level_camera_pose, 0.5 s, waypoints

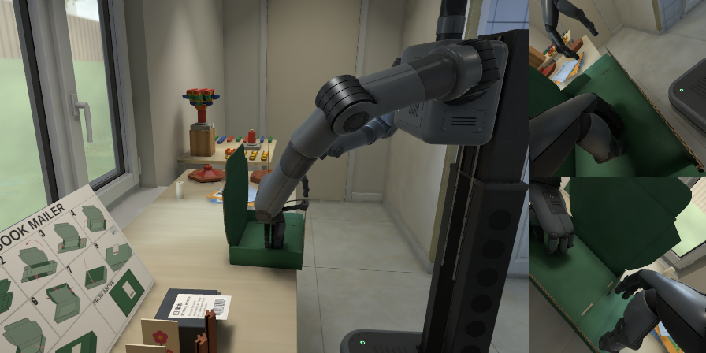R 107 435 1220, 10 100 0, -99 10 -6, 74, tips 17 1 123, 28 92 125, 6 93 124, -17 93 121. L 44 520 975, -2 98 -19, -6 -19 -98, 20, tips 17 -28 124, 25 -64 124, 6 -65 125, -14 -65 121. Base. Camera 1242, 0 29 96, 100 -1 0
R527609555510600500401510494074t500500500i500500500m500500500r500500500 L511630494498598481494481402020t500500500i500500500m500500500r500500500 B500500500

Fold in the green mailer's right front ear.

R553614563509600502405509470074 L511633493498598479494479402029i502482502r500500499
